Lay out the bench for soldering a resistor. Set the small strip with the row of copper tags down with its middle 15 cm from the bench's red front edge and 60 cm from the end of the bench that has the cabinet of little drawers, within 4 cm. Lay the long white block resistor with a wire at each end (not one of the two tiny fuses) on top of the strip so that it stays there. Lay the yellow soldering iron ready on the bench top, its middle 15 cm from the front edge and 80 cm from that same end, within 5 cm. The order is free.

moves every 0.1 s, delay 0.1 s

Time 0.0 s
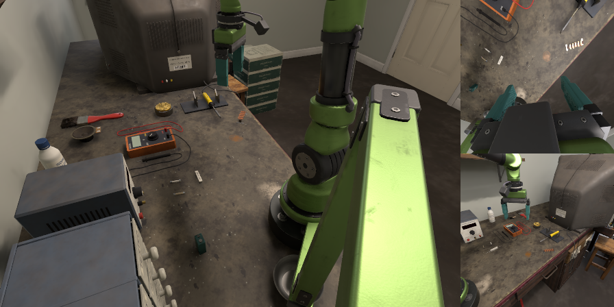C541 R499579418500600500539500592094e539511353

hold
R500500500500489500500
R500500500500472500500
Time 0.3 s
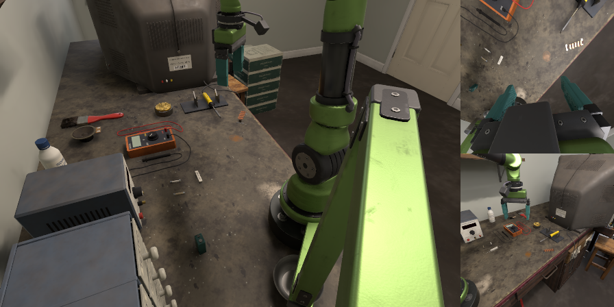C541 R499579418500600500537500593094e539511353

R500500500500461500500
R500500500500458500500
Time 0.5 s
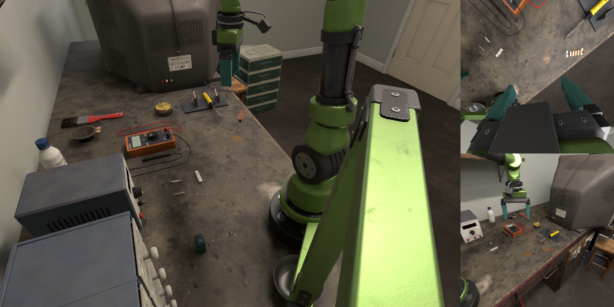C541 R499579418500600500513500599094e539511353

R500500500500458500500
R500500500500458500500
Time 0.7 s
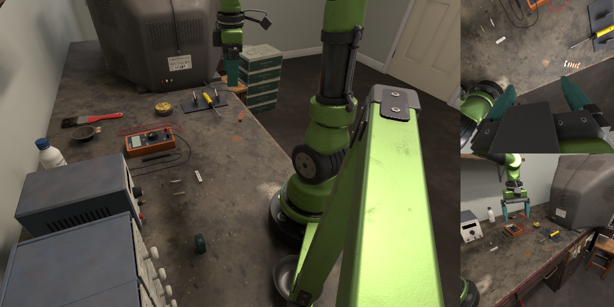C541 R499579418500600500489500599094e539511353

R500500500500469500500
R500500500500486500500
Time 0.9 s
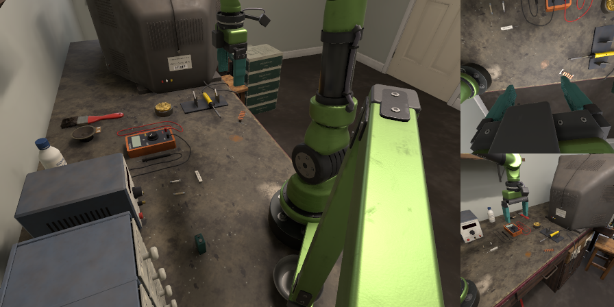C541 R499579418500600500453500588094e539511353

hold
hold
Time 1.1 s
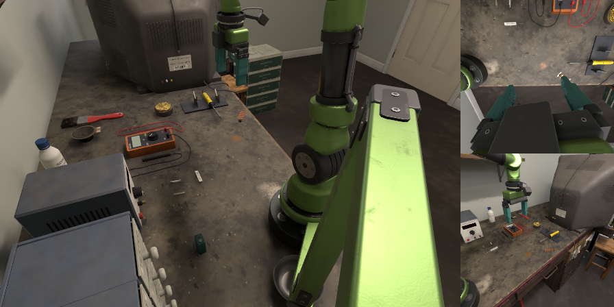C541 R499579418500600500447500585094e539511353

R500500500500523500460
R500500500500546500460
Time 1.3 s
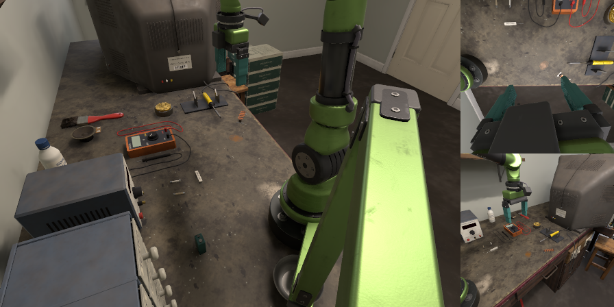C541 R499579418500600500451500587094e539511353

R500500500500554500460
R500500500500554500500
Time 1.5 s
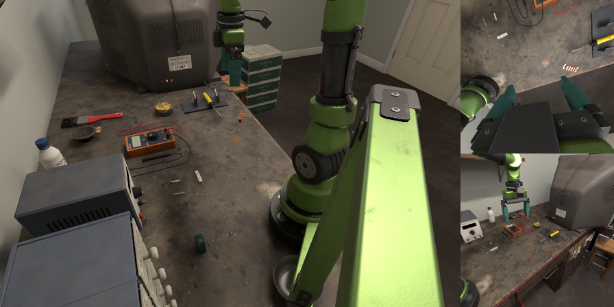C541 R499579418500600500488500599088e539511353

R500500500500554500468
R500501502500551500500
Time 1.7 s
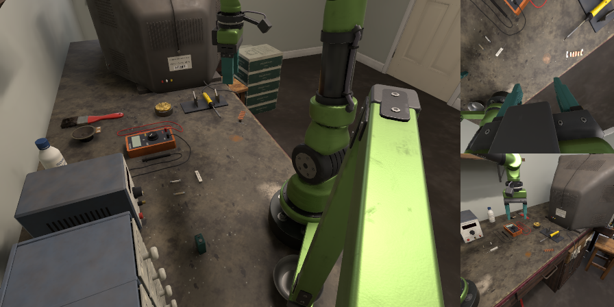C541 R499579418500600500529500596059e539511353

R503509510500538500500
R505518519500524500500
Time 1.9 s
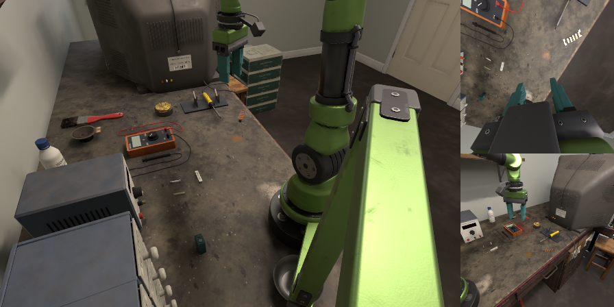C541 R499580419500600500561500580048e538511353

R506524525500518500500
R507525528500517500500
